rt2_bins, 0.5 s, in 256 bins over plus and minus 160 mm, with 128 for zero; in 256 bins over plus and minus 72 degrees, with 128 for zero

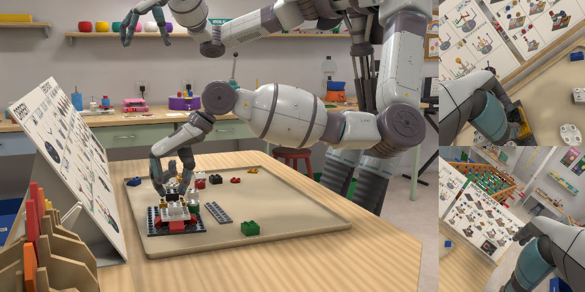R 650 -300 427, 0 0 -100, 100 0 0, 119, tips 21 -14 152, 30 130 154, 6 130 155. L 751 204 61, -1 0 -100, -97 22 1, 13, tips 21 -34 153, 23 -80 154, 9 -56 79. Camera 1064 1140 390, -42 -88 -22, -90 43 -1

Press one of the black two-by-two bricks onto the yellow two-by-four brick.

0 128 128 128 128 128 128 0 128 128 128 128 128 128 128 128 128 128 128 124 128 128 128 255 128 128 128 128 128 128 128 128 128
